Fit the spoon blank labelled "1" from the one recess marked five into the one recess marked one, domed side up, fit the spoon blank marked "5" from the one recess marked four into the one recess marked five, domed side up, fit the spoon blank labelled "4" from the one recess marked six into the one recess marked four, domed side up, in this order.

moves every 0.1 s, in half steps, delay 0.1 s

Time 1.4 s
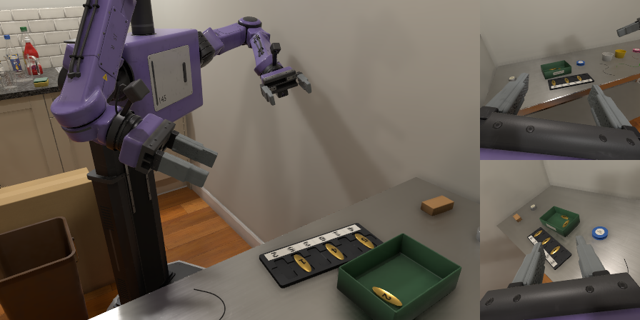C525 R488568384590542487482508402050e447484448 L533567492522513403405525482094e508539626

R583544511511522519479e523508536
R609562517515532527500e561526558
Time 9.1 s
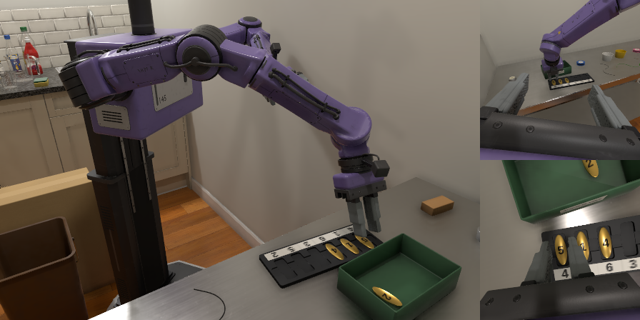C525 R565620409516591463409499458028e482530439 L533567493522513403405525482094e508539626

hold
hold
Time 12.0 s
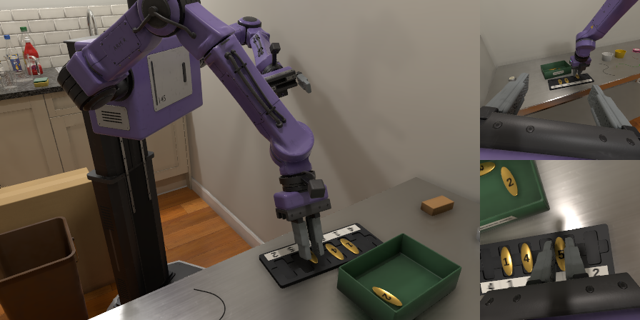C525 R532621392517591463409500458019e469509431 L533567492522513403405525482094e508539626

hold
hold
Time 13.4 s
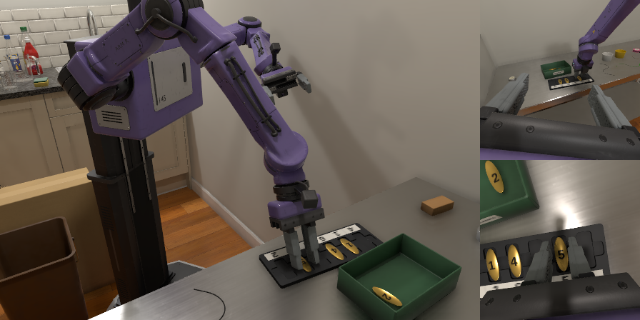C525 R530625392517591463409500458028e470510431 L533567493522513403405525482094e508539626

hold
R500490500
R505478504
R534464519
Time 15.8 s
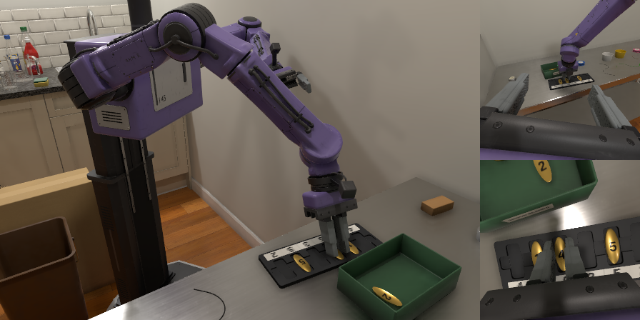C525 R548625400516592464409500458019e476520433 L533567492522513403405525482094e508539626

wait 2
R500488500
R506478502
R536470516e506504515
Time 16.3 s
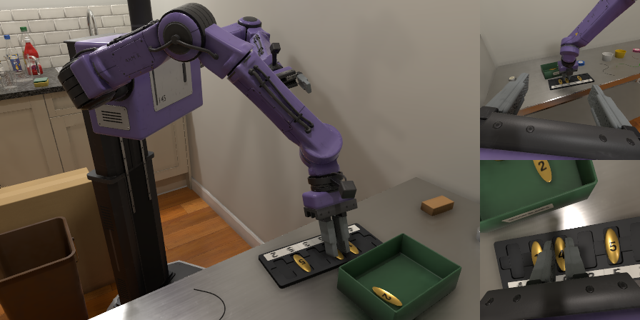C525 R548625400516592464409500458019e476520433 L533567492522513403405525482094e508539626

R569472531
R597486545
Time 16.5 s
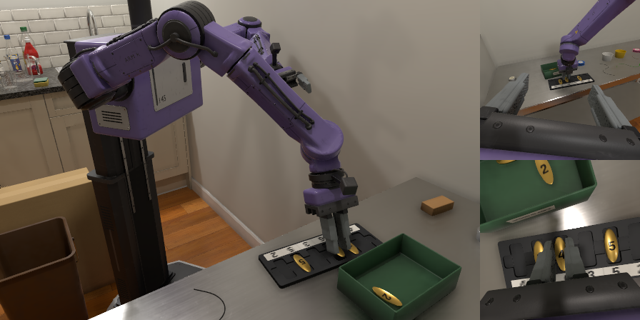C525 R549622400516592464409500458019e476519433 L533567492522513403405525482094e508539626

R603502550
R577510538
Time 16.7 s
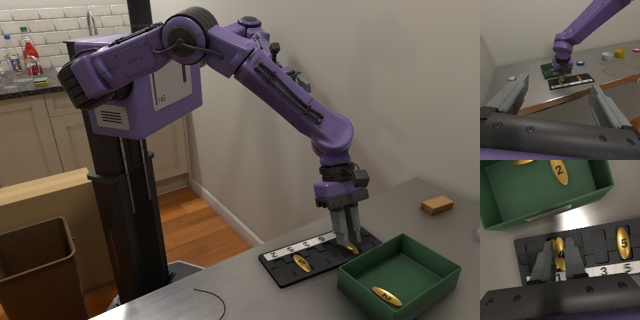C525 R556620403516592464409499458019e478523435 L533567492522513403405525482094e508539626

hold
hold
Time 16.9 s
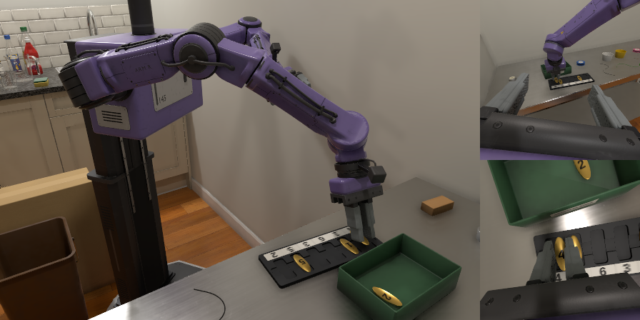C525 R564621407515592464409499459019e482531438 L534567493522513403405525482094e508539626

hold
hold
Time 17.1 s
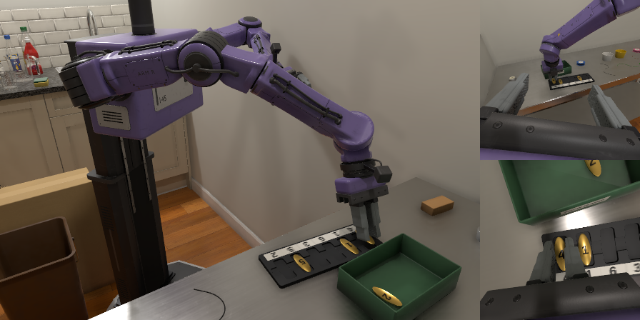C525 R565622408516592464409499458019e482533438 L533567492522513403405525482094e508539626

hold
R500506500
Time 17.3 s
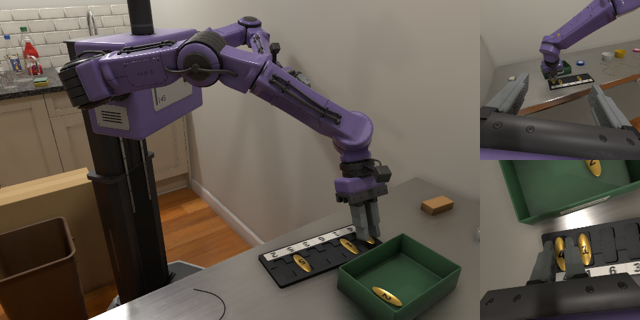C525 R565622408516592464409500458019e482533438 L533567492522513403405525482094e508539626

R497512500
R496516499
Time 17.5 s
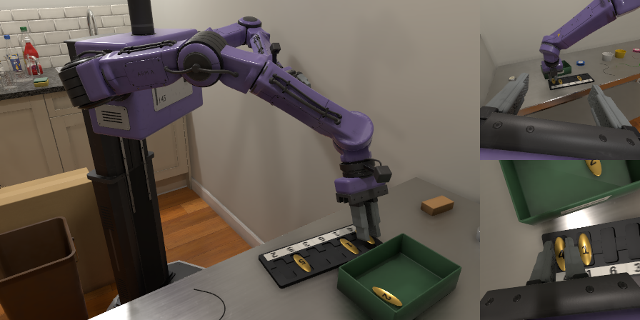C525 R565622408516592464409500458019e482533438 L533567493522513403405525482094e508539626

R497516500
R498514499
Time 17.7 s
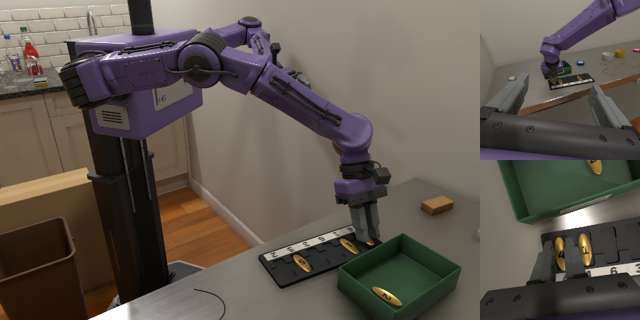C525 R565623408516592464409500458019e482534438 L533567492522513403405525482094e508539626

R500510500500500500510
R500504500500500500509
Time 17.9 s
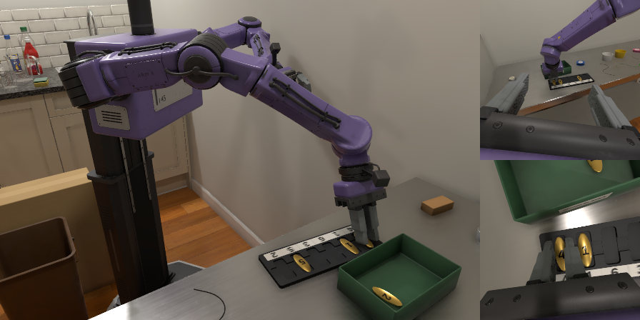C525 R565624408516592464409500458019e483534438 L533567492522513403405525482094e508539626

hold
hold
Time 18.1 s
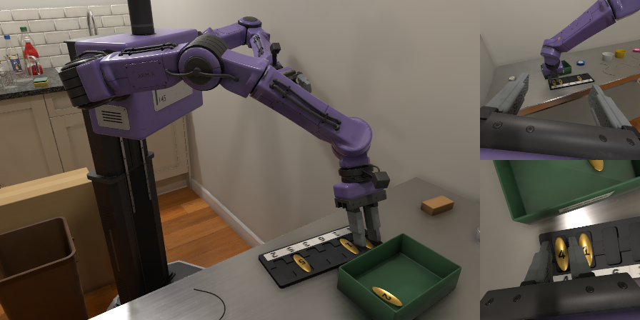C525 R565625408516592464409500458028e483535438 L533567493522513403405525482094e508539626

R500500500
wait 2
R500490500
R499476502500500500540
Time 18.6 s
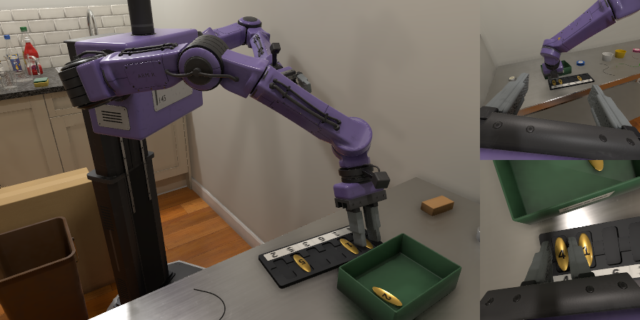C525 R565625408516592464409500458028e483535438 L533567492522513403405525482094e508539626

R497446508500500500540
R492420514500500500540
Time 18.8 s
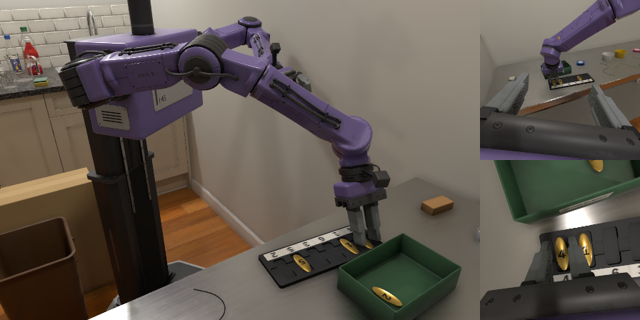C525 R565624408516592464409500458029e483534438 L533567492522513403405525482094e508539626

R486394527500500500533e476412517
R480382538e470402525
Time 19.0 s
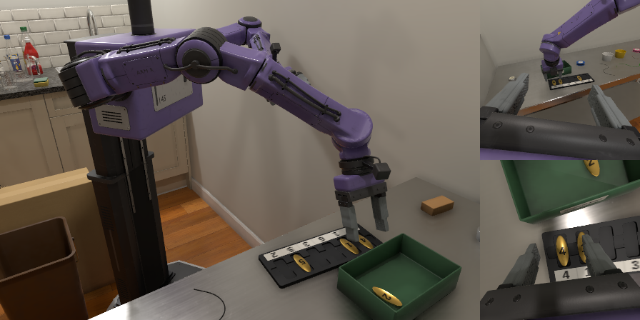C525 R565619409516592464409500458069e482530438 L533567492522513403405525482094e508539626

R478388544500500500500
R480404542
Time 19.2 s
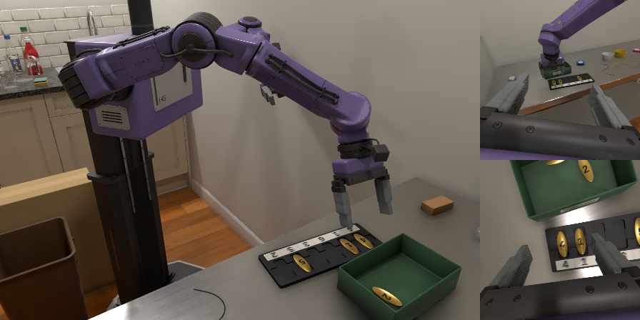C525 R564610411516592464409500458094e480522440 L533567492522513403405525482094e508539626

R485438529
R492466517
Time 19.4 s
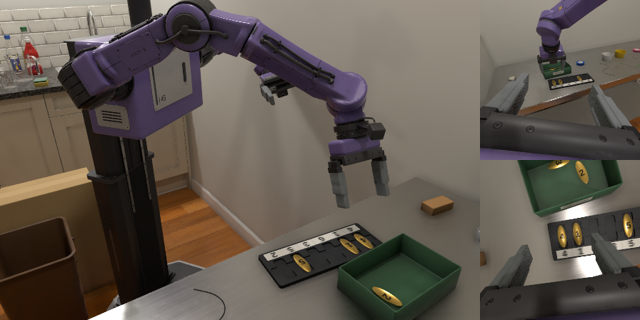C525 R562601415517592464409500458094e477515442 L533567493522513403405525482094e508539626

hold
hold
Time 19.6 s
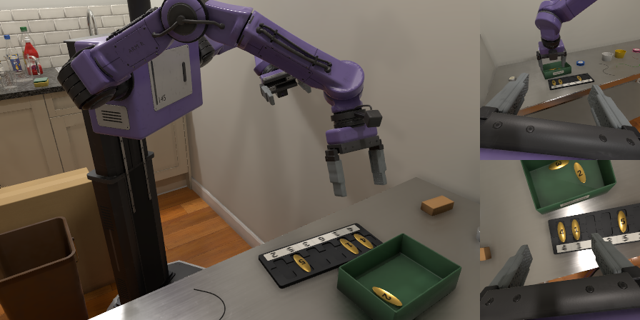C525 R561597416517592464409500458094e476512443 L533567493522513403405525482094e508539626

hold
hold
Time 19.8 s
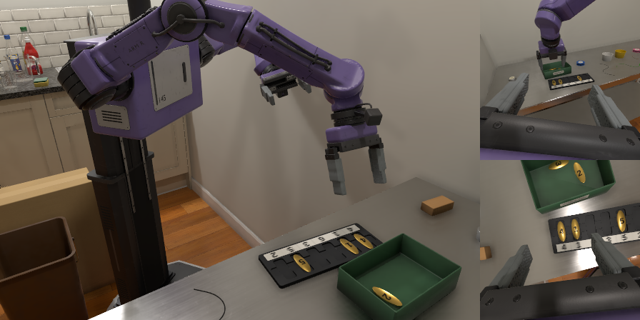C525 R561597417516592464409500458094e476512443 L533567492522513403405525482094e508539626

hold
hold
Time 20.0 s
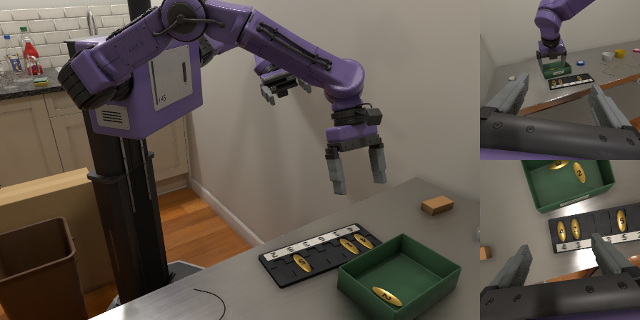C525 R561597417516592464409500458094e476512443 L533567492522513403405525482094e508539626

hold
hold
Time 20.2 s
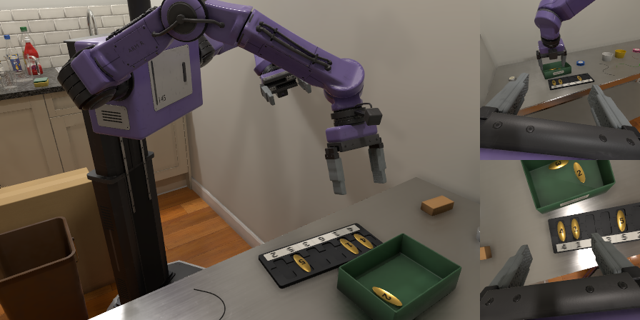C525 R561597417516592464409500458094e476512443 L533567492522513403405525482094e508539626

hold
hold
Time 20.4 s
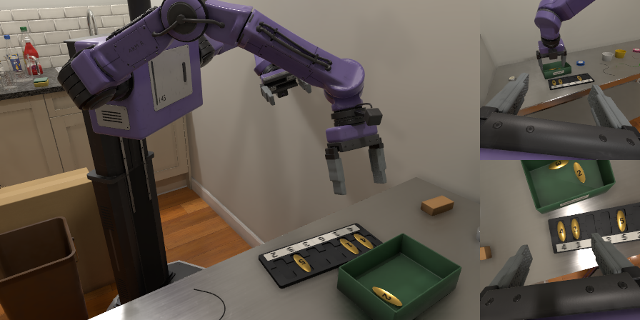C525 R561597417516592464409500458094e476512443 L533567492522513403405525482094e508539626

hold
hold
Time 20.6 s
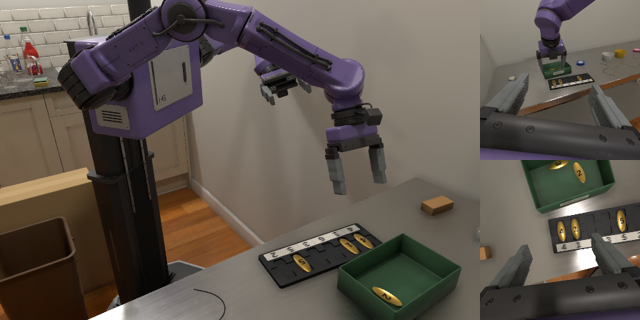C525 R561597417516592464409500458094e476512443 L533567492522513403405525482094e508539626

done
